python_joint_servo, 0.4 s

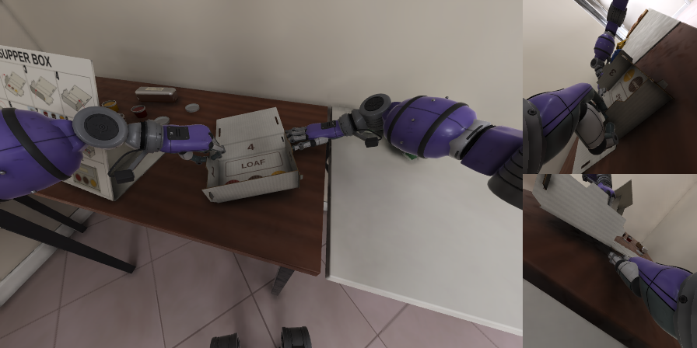R joints 107 49 -86 69 133 -54 -76, 606 -191 770, 7 24 -97, 28 93 25, 30, tips 56 104 75, 26 144 97, 4 153 102, -18 145 97. L joints 114 59 -90 109 115 -29 -60, 534 87 848, 34 -29 -89, -7 94 -34, 0, tips 18 -33 106, 20 -50 106, 6 -45 63, -10 -44 55. Torso joints 297. Base. Head -5 50. Camera 196 -7 1174, 64 -6 -77, -9 -100 0
right.servo_j([1.875, 0.855, -1.501, 1.202, 2.329, -0.940, -1.319])
right.gripper.move(0.030)
right.move_thumb(0.056, 0.104, 0.075)
right.move_index(0.026, 0.144, 0.097)
right.move_middle(0.004, 0.153, 0.102)
right.move_ring(-0.018, 0.145, 0.097)
left.servo_j([1.994, 1.035, -1.576, 1.904, 2.008, -0.507, -1.041])
left.gripper.move(0.000)
left.move_thumb(0.018, -0.033, 0.106)
left.move_index(0.020, -0.050, 0.106)
left.move_middle(0.006, -0.045, 0.063)
left.move_ring(-0.010, -0.044, 0.055)
torso.move(0.297)
base.move(0.000, 0.000, 0.000)
head.move(-0.088, 0.872)

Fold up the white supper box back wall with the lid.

right.move_index(0.027, 0.144, 0.097)
right.move_middle(0.004, 0.152, 0.102)
left.servo_j([1.984, 1.036, -1.567, 1.901, 2.022, -0.506, -1.056])
left.gripper.move(0.018)
left.move_thumb(0.017, -0.022, 0.106)
left.move_index(0.017, -0.068, 0.108)
left.move_middle(0.006, -0.045, 0.068)
left.move_ring(-0.010, -0.043, 0.060)
